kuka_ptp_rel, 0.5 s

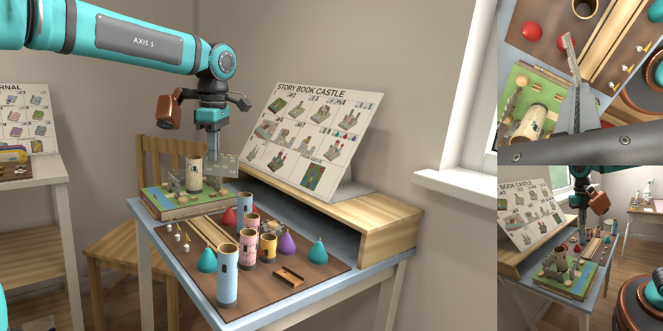R joints -30 -11 109 -1 82 -120, 484 239 196, 1 -1 -100, -50 -86 0, 2. Camera 335 -547 415, 28 91 -29, 96 -28 4

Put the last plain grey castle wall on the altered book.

PTP_REL {A1 -6.62, A2 2.38, A3 -0.44, A4 0.05, A5 -1.78, A6 -14.54}
GRIP(4.1)
